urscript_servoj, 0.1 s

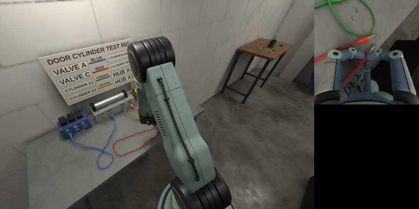R joints 27 34 129 103 -33 35, 270 -308 28, -20 -54 -82, -95 -10 30, 10, tips 0 -14 133, 8 4 129, -12 8 133. Torso joints 305. Base. Camera 19 143 704, 44 -59 -68, -80 -59 0
servoj([0.4710, 0.5860, 2.2433, 1.8039, -0.5810, 0.6159])
rq_move(238)
set_thumb([0.000, -0.014, 0.133])
set_index([0.008, 0.004, 0.129])
set_middle([-0.012, 0.008, 0.133])
set_torso([0.305])
set_base([0.000, 0.000, 0.0000])

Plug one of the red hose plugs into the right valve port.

servoj([0.4717, 0.5589, 2.2466, 1.8399, -0.5878, 0.5730])
rq_move(254)
set_thumb([0.000, -0.010, 0.130])
set_index([0.007, 0.005, 0.129])
set_middle([-0.007, 0.004, 0.129])
set_base([0.000, 0.000, 0.0001])
